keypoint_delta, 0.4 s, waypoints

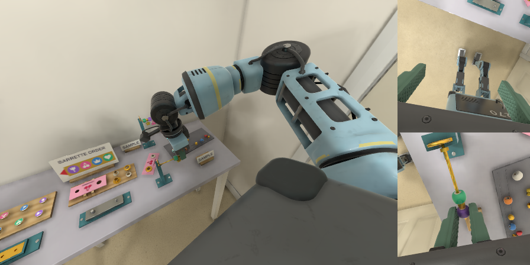R -65 387 328, 13 99 8, -50 0 86, 17. L -262 108 8, 0 100 0, 80 0 60, 110. Base. Head -37 40. Camera 1349, 0 65 76, 100 0 0

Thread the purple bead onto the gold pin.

R498500499521500471484500533 L500500500 B500500500 E501500
